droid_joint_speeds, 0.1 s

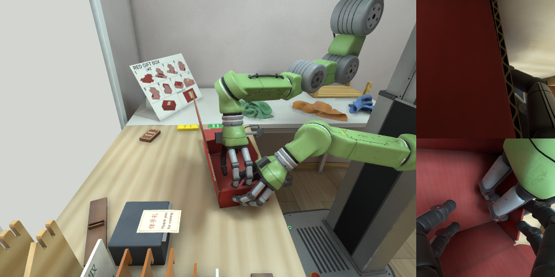R joints -23 6 70 23 56 -109 -36, 531 90 847, -1 38 -93, -9 92 38, 88, tips 18 -48 146, 18 56 146, -18 55 146, -18 -48 146. L joints -14 -45 64 79 1 -62 -52, 532 140 816, 73 4 -68, -5 100 0, 5, tips 18 12 145, 18 -9 143, -18 -5 145, -18 15 146. Torso joints 661. Base. Camera 662 552 1258, -10 -85 -51, -99 12 -1

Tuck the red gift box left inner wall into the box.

[0.00, 0.00, 0.00, 0.00, 0.00, 0.00, 0.00, 0.44, 0.000, 0.000, 0.000, 0.000, -0.015, -0.002, 0.000, -0.010, -0.002, 0.000, 0.000, 0.000, 0.00, 0.00, 0.00, 0.00, 0.00, 0.00, 0.00, 1.00, 0.000, 0.000, 0.000, 0.000, 0.000, 0.000, 0.000, 0.000, 0.000, 0.000, 0.000, 0.000, 0.000, 0.000, 0.000, 0.00]
